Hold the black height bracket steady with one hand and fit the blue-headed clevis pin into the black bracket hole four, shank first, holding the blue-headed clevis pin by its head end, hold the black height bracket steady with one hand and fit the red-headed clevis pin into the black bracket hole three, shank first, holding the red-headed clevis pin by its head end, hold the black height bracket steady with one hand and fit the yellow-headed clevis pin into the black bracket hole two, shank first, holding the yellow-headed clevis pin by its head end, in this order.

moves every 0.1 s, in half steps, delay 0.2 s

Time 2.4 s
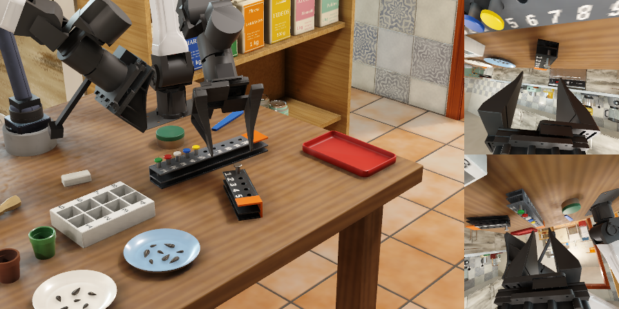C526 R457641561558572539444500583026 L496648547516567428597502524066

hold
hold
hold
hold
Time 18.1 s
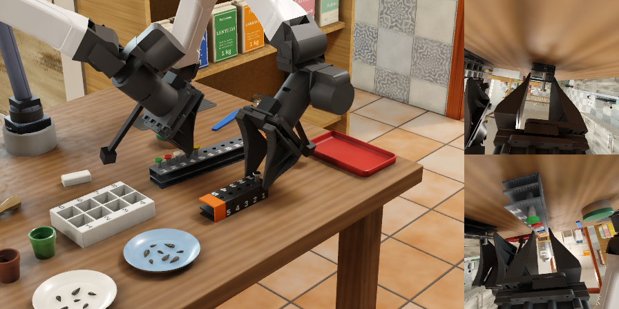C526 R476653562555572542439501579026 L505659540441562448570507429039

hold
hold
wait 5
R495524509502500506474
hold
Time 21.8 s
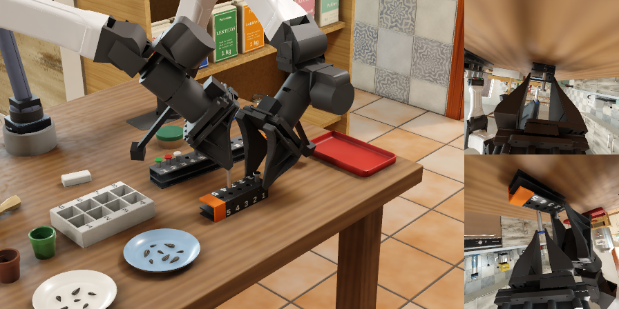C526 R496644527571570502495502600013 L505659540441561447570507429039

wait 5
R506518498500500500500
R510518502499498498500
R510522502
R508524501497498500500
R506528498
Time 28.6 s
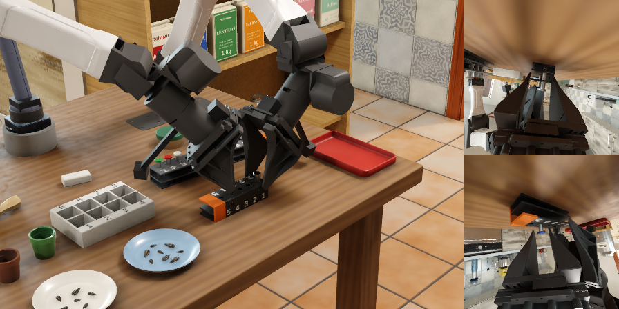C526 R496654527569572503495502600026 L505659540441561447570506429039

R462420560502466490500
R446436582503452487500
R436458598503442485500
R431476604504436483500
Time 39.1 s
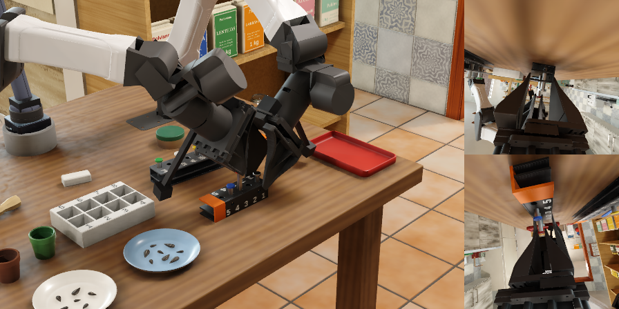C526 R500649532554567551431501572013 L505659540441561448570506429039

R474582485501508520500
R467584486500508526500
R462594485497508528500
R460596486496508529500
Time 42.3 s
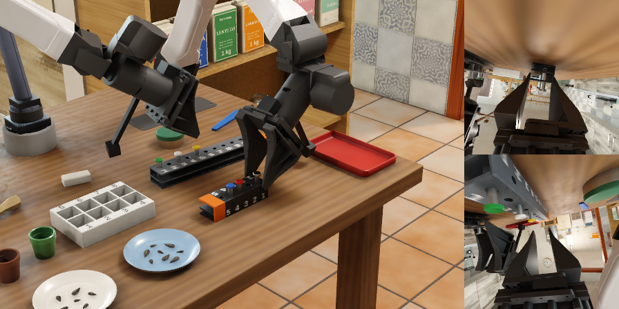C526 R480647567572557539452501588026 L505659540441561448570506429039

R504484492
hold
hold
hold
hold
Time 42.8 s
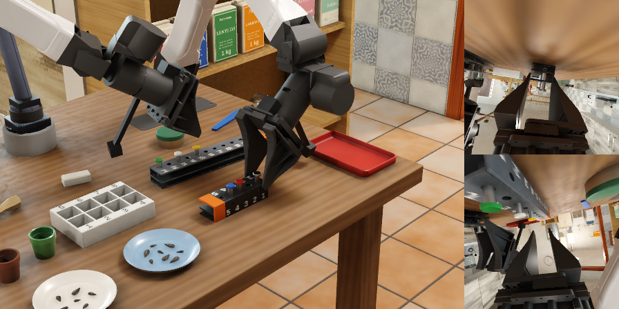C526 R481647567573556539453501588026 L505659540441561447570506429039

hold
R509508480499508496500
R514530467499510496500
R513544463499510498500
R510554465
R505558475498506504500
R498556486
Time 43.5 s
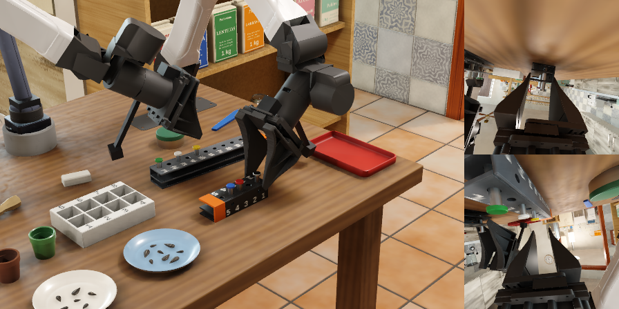C526 R481648565575555537454502589026 L505659540441561447570506429039

R495542491498504504500
R498530491
hold
hold
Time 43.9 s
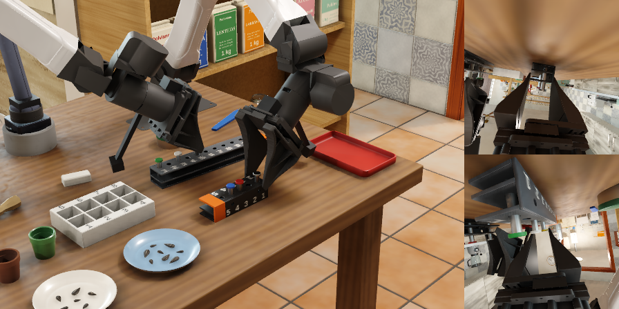C526 R482653563574556536456502590026 L505659540441561447570506429039

hold
hold
hold
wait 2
R498520504500496503500
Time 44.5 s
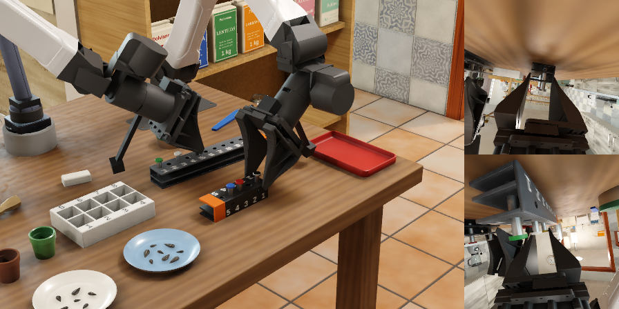C526 R482653563575556536456502590026 L505659540441561447570506429039

R500518513502490499500
R500516516502488499500
R502516514502488499500
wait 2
R502514506
hold
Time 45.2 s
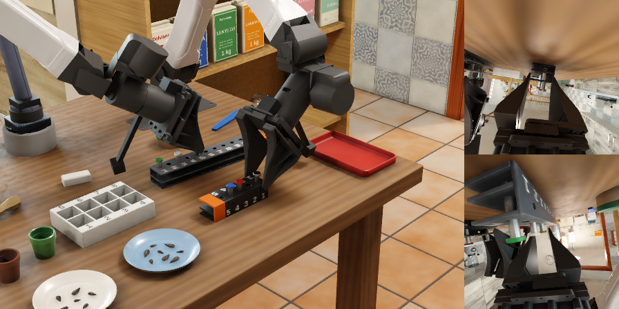C526 R482653564574555539453501588026 L505659540441561447570506429039

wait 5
R504512505500496500474
hold
hold
hold
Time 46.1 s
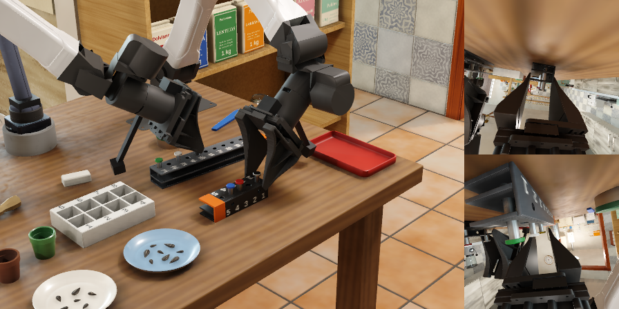C526 R482654565574555539452501588017 L505659540441561447570506429039

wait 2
R502480506500498497500
R504448507502500496500
R502424509
R502404506
R504384499502498493500
R513368487501496489500
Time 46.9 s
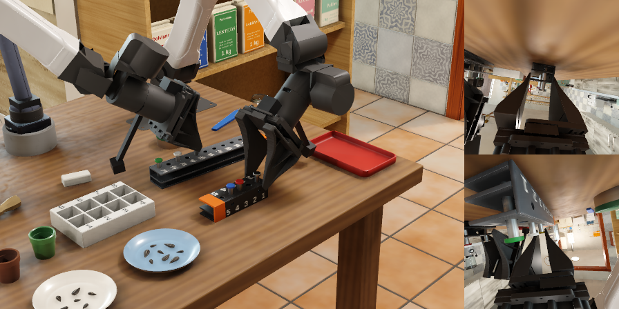C526 R481653565573556539452501588013 L505659540441561447570506429039

R529378463503488485500
R548394436505480481500
R568410404505480475500
R585430377502484475500
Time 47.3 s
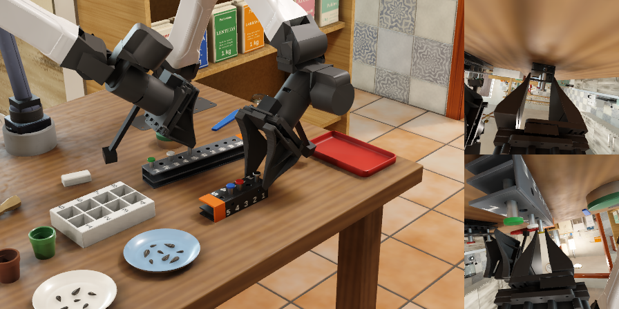C526 R479650563567562540451497587013 L505659540441561447570506429039

R591464372
R581510397
R569546430499488506500
R560556450
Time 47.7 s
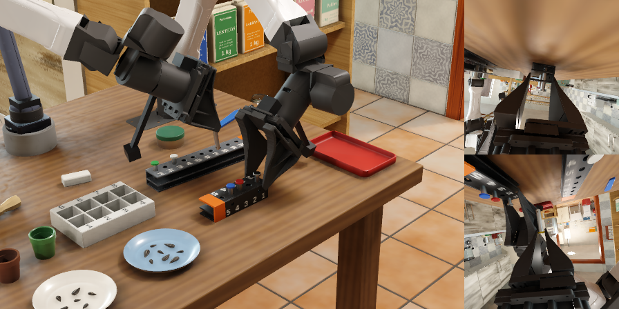C526 R493635544575551543448504585013 L505659540441561447570506429039

R544552471
R529542489504492507500
R514532498502494506500
R508526501
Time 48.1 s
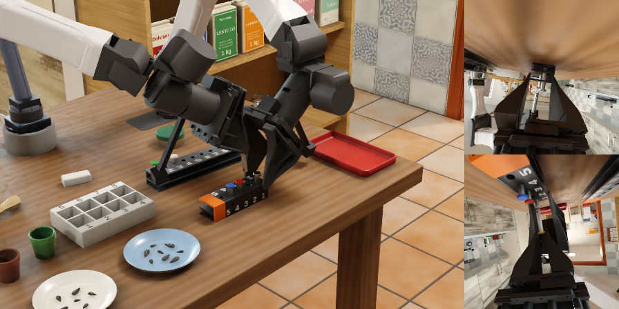C526 R503641535573552544446504584013 L505659540441561447570506429039

hold
hold
hold
hold
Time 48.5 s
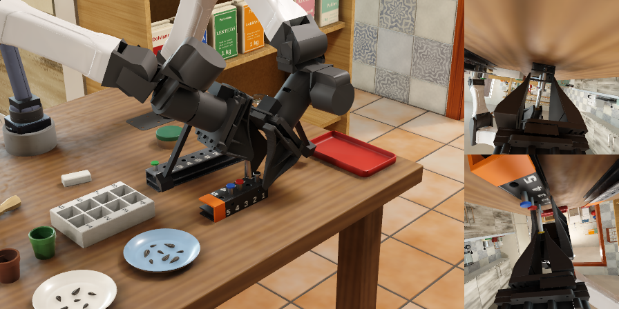C526 R504644535572553545446502584013 L505659540441561447570506429039

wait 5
R494524499495492504500
R489536499490488503500
R489542499489490506500
R490542500
R493544501
R492546499498496510500
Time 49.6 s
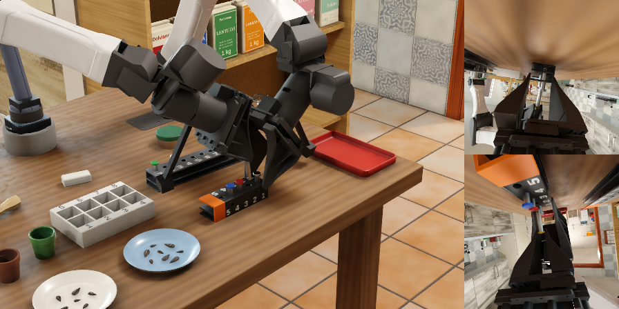C526 R504644535571554545444505583013 L505659540441561447570506429039

R489552499499498511500
R484556500500500516500
R484552500
hold
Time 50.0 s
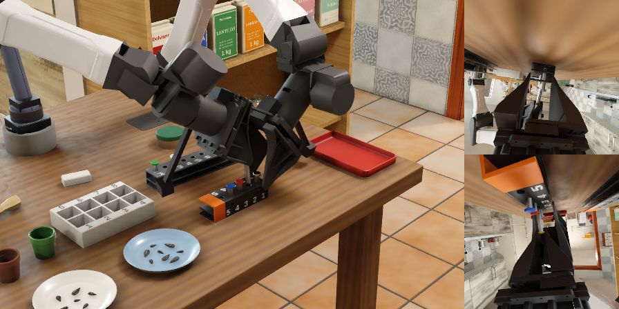C526 R504646535570555545442506582013 L505659540441561447570506429039

R486546499
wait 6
R487552500500504513500
R490558500502508514500
R492564499503510513500
R492568496503512513500
R492574496
R492574496503510513500
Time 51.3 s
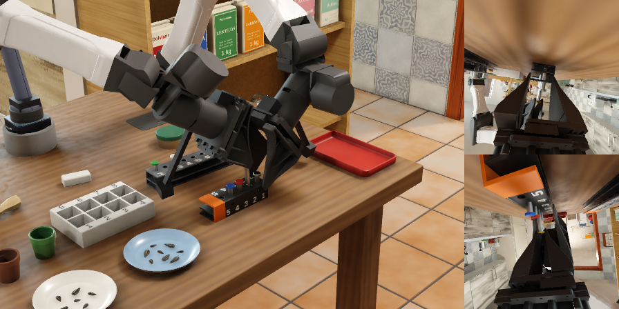C526 R504647535570556545443505582013 L505659540441561447570506429039

R490572498
R489572499
R487572497500506513500
R485578497499504514500
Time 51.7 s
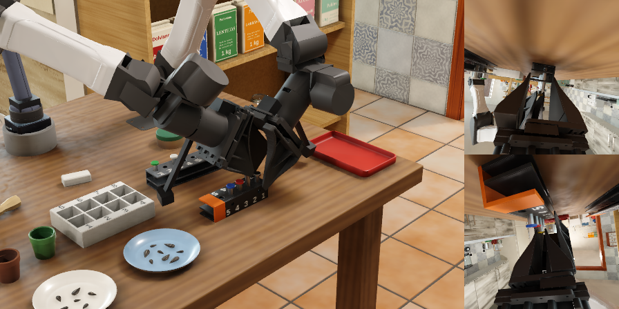C526 R504651535571556544445504584013 L505659540441561447570506429039

R476592496498504520500
R468604496498504523500
R465606495498504525500
hold
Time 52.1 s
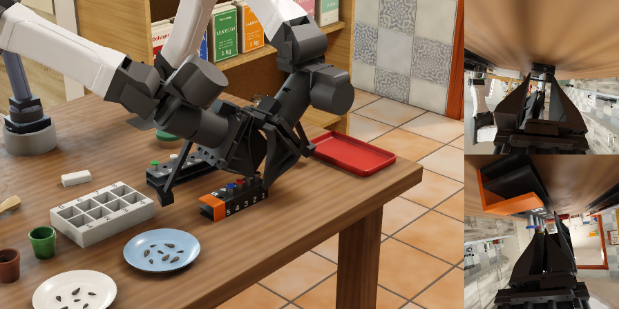C526 R504651535571555544446502584013 L505659540441561447570506429039

hold
R467578498494504521500
R470556499493502516500
R470560501
R470572501493502519500
R468588503494502521500
R466604503495502525500
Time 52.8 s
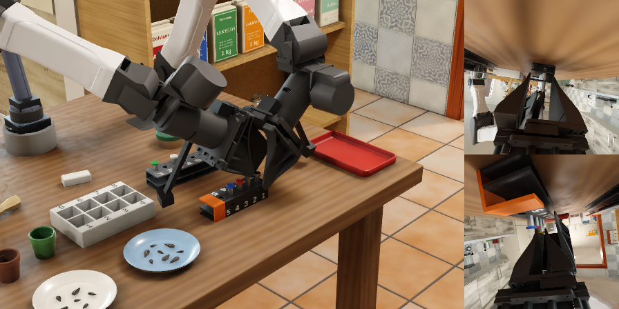C526 R504651535572554544446503584013 L505659540441561447570506429039

R457618502494502531500
R450630500494502536500
R448632499
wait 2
R457606502493502532500
R466584503495502528500
R468582503
R468584503495502525500
R468592503
R464602501
R457614502496502529500
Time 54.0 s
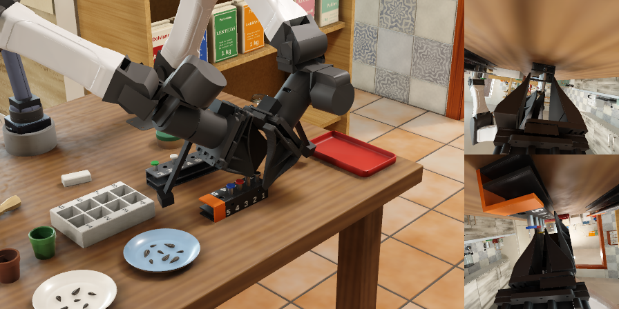C526 R504652535571555544446504584013 L505659540441561447570506429039

R450626500495502535500
R449628501
hold
R449628501
hold
R450624500
R457600502496504532500
R466578503497504528500
R470576504
R471580503498504525500
R470588504
R467598504499502527500
R459614503500504531500
R450626502498504535500
R447628502
R447628502499504537500
hold
R449628504
R450624502498504535500
R460604502498504533500
R467584501497504528500
R470588501498502525500
R467600501
R460616499497504531500
R452628498498504535500
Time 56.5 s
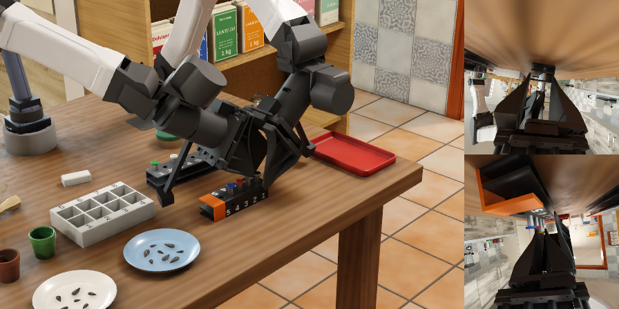C526 R504652535572555543446504584013 L505659540441561447570506429039

R451630497
hold
R451630497
hold
R452626498
R460606499498504533500
R467586501497502528500
R469592500498502525500
R466602500
R457616499497504531500
R451628497498504535500
R448632497497504537500
hold
hold
R456606497498504533500
R463586497499504527500
R465590498
R463600497
R456614497497504531500
R449628498498504535500
R448630499498504538500
hold
hold
R471590487496506524500
R492556475495506512500
R500548472494506508500
R504548473492506506500
R497556471492508509500
R490566466492510512500
R485572473494508515500
R482580481496506517500
R480584488497504518500
R478590489
R474600490498504523500
R468610490498504525500
R465612490
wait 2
R478576495499502524500
R486548499501502523500
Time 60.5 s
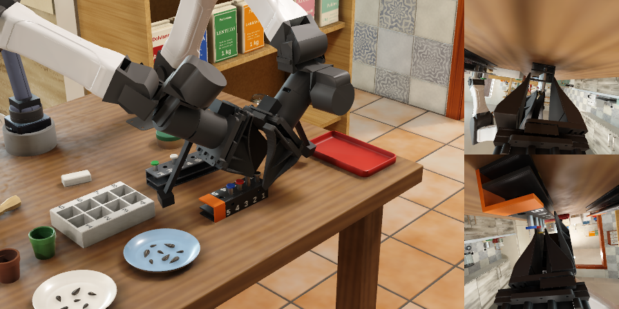C526 R504652535572554543446504584013 L505659540441561447570506429039

R485544497
R483548496500502526500
R481554495499502524500
R481558495
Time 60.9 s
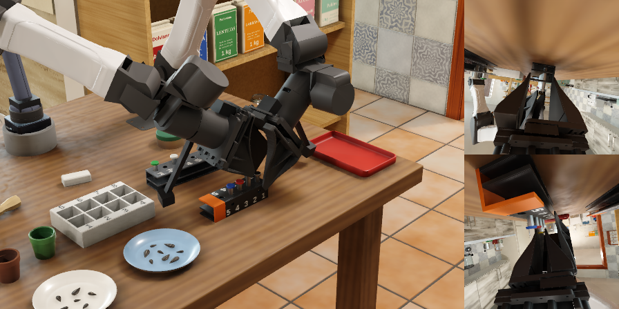C526 R504651535571555544446502584013 L505659540441561447570506429039

R481564495
R479568494497504515500
R479574494499504514500
R478578495
R474582493498504517500
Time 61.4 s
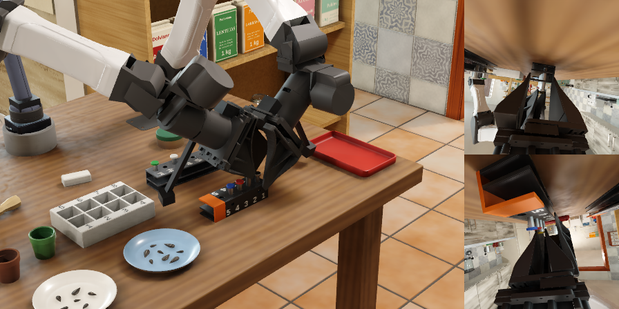C526 R504652535569557544446500584013 L505659540441561447570506429039

R469580494498504520500
R469574494
hold
hold
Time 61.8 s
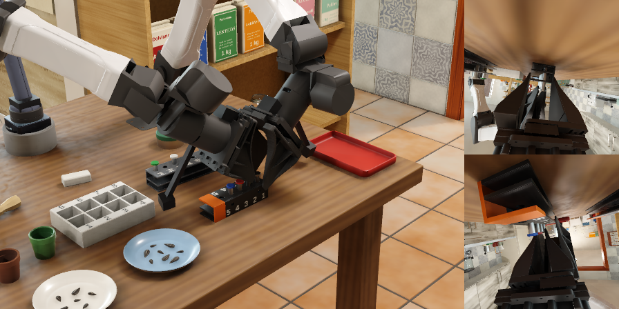C526 R504654535570556544446501584013 L505659540441561447570506429039

R484534500500500510500
R499502506501494502513
R501494507502494499500
R502492506
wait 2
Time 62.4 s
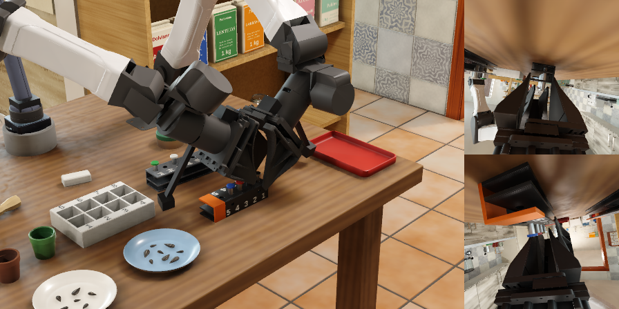C526 R504654535569556545445501584026 L505659540441561447570506429039

R504494505
R501496504502496499500
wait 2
R503474503
R501450502500496497500
R500428500
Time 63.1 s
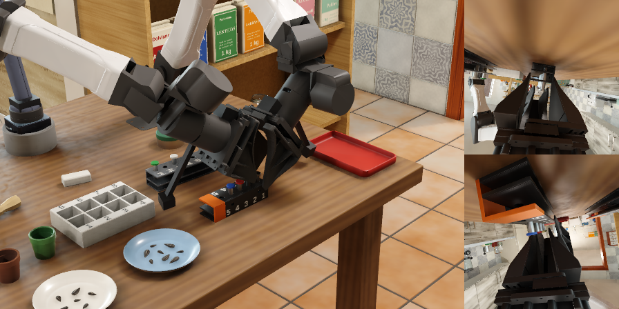C526 R504653535569556545445501583026 L505659540441561447570506429039

R495414497
R470412486502496499500
R441412473503494500500
R412406456503494500500
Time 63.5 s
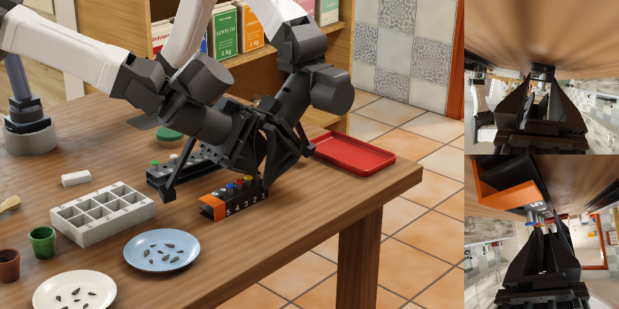C526 R505649535569556545445501583026 L505659540441561447570506429039

R394406445503492500540
R403424448503494500540
R426446460502496499540
R450472484501496502525
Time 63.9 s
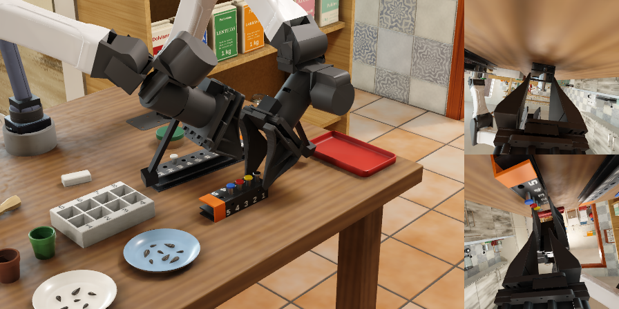C526 R496639530569556546444500583027 L505659540441561447570506429039

hold
hold
R484496508501494502500
hold
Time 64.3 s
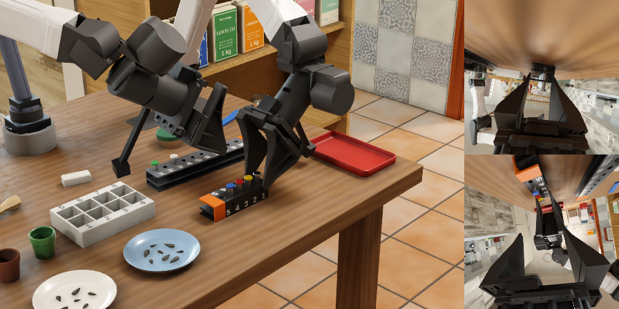C526 R489633524569556546445500583075 L505659540441561447570506429039

hold
L497498505506500498500
L491456489497500500500
L484432484496490501500
L480416485493480501500
L477414485490468498500
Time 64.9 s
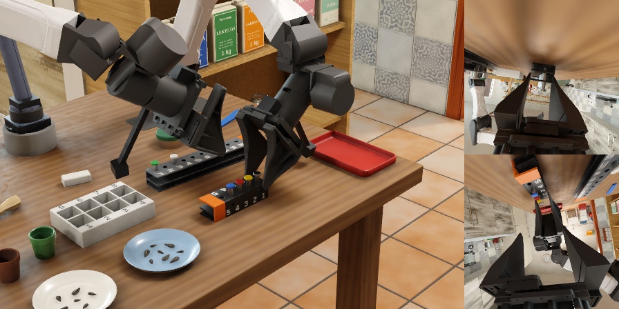C526 R488633525569556546444500583075 L505659540440561447570506428039

L480420483485458497500
L495430473482448497500
L512442459479442497500
L524446451476438494500
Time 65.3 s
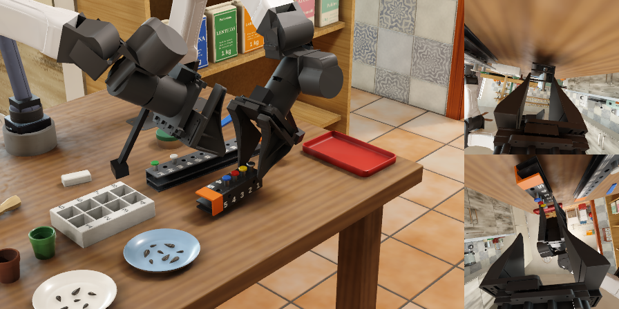C526 R488633525569556546444500583075 L501654542447563444577508436039

L527444451474436490500
L525440455473436489500
L522436458471436487500
L522434461471434487500
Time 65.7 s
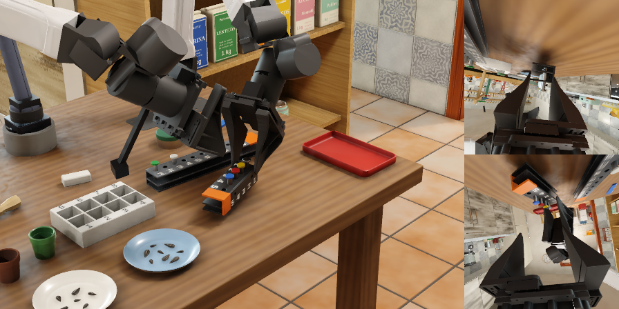C526 R488633525569556546444500583075 L500654543463565433591509459039

L522432464471434487500
L523432465471432487500
L524430467470432486500
L524428467467430486500
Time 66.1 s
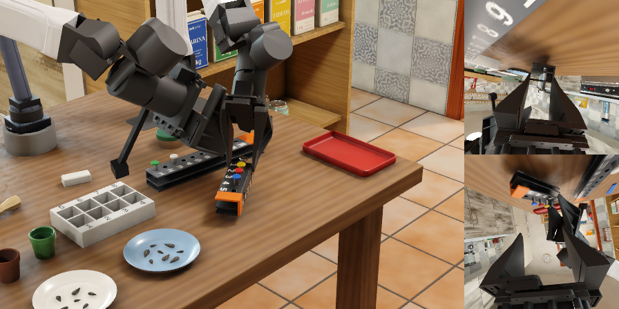C526 R488633525569556546444500583075 L499655544484566427599508486039

L520430465466432484500
L519442461464440485500
L518458453463452484500
L520470452464468485500
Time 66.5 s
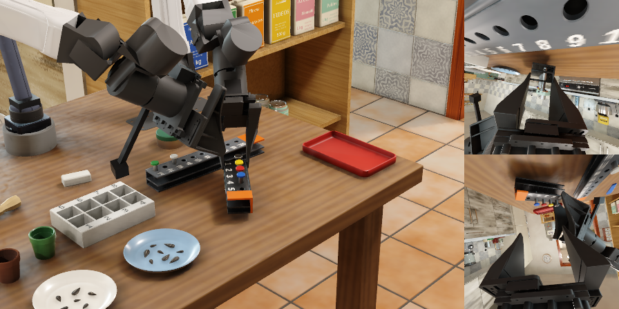C526 R488633525569556546444500583075 L497655546506567426599506513039

L521476454467482486500
L523472452469490487500
L519478461477494491500
L507502486492496496500
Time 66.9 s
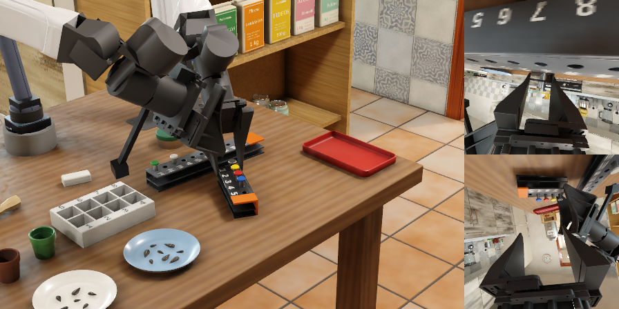C526 R488633525569556546444500583075 L495659547519566428596504529039

L494528515508496504500
L487548534519496507500
L483560545525496511500
L482562547526496512500
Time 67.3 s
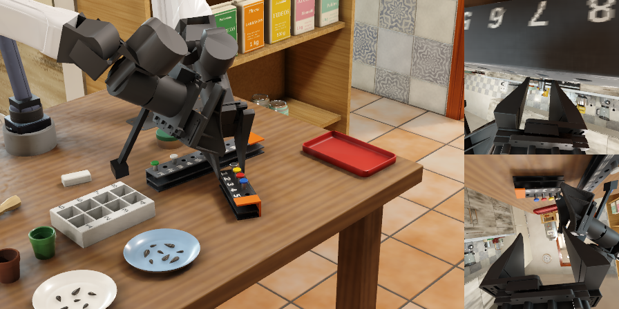C526 R488633525569556546444500583075 L495660546521564426595504530039

L482560547
L482560547
L482560547525496511500
hold
L483554542523496509500
L494530518512498505500
L505504496500500500518
L506498492497500500500
L508498491
hold
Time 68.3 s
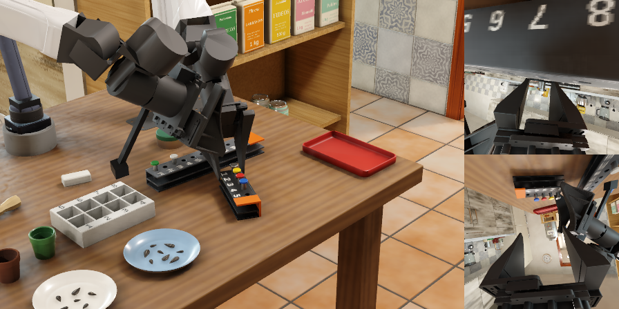C526 R488633525569556546444500583075 L495660546521565427595504530044

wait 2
L507474489
L507452489
L508422491
L507398499
L499388527
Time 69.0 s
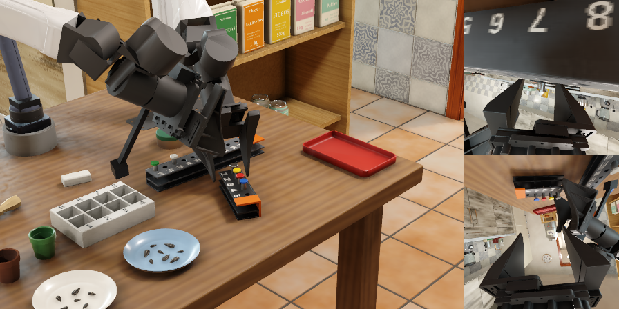C526 R488633525569556546444500583075 L496660546521565427595504530057

L486400558500502500517
L474430579
L470458580
L475484560
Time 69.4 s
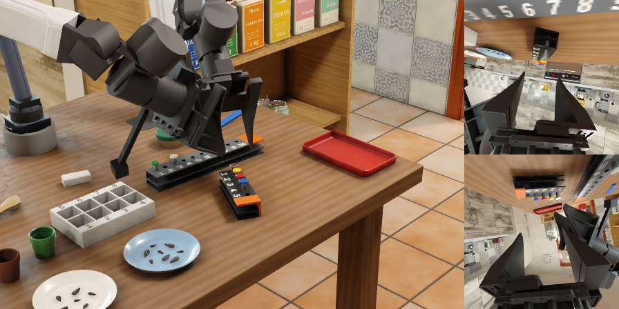C526 R488633525569556546444500583075 L497644546523560423595503531071

hold
hold
L493504514
hold
